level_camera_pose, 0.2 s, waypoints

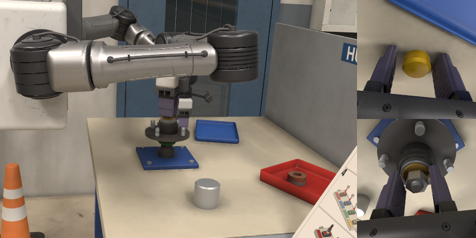R -7 327 1219, 0 100 0, 29 0 96, 34. L 32 457 1505, 0 100 0, 22 0 -98, 50. Base. Camera 471, 2 28 96, 100 -6 0
R498582555500600500529500596034 L508614626500600500522500402050 B500500500

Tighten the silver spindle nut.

R498582555500600500479500598034
